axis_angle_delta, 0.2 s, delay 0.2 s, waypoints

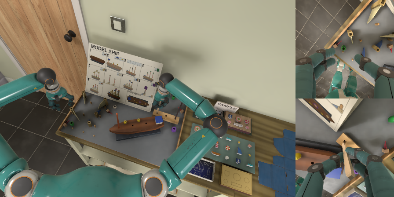R 525 -295 936, 0 1 -100, 43 -90 -1, 0, tips 0 -6 145, 12 10 147, -12 3 144. L 487 220 984, 1 0 -100, 35 -94 0, 40, tips 0 29 146, 12 -28 147, -12 -27 147. Base. Camera -24 -144 1839, 55 -8 -83, -2 -100 8

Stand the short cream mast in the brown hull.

right position: 0.0 0.0 0.8; thumb: 0.0 0.8 -0.4; index: 0.0 -1.2 -0.5; middle: 0.0 -0.2 -0.1
left position: 0.0 0.0 0.0; gripper: 4.0; thumb: 0.0 0.0 0.0; index: 0.0 0.0 0.0; middle: 0.0 0.0 0.0
base: 0.0 0.0 0.0
